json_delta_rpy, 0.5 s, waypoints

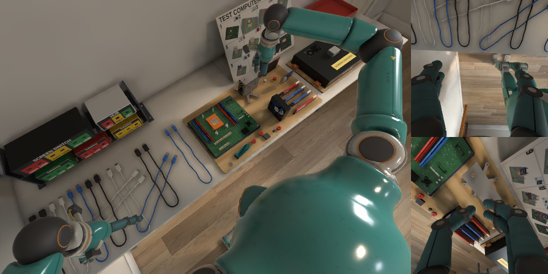R 525 -344 164, 4 -2 -100, 82 -57 5, 13, tips 0 -16 146, 12 14 147, -12 14 147. L 303 384 218, 0 0 -100, 0 -100 0, 126, tips 0 75 145, 12 -74 147, -12 -74 147. Base. Camera 153 154 795, 38 -21 -90, -58 -81 -5

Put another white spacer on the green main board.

{"right": {"position": {"x": 20.3, "y": -69.7, "z": 11.2}, "rotation": {"roll": -0.3, "pitch": 0.2, "yaw": -53.1}, "thumb": {"thumb_x": 0.0, "thumb_y": 0.3, "thumb_z": 0.0}, "index": {"index_x": 0.0, "index_y": 0.2, "index_z": 0.0}, "middle": {"middle_x": 0.0, "middle_y": 0.1, "middle_z": 0.0}}, "left": {"position": {"x": 0.1, "y": 0.0, "z": -0.6}, "rotation": {"roll": 0.0, "pitch": 0.1, "yaw": 0.0}}, "base": {"forward": 0.1, "left": -0.1, "turn_left": 0.0}}
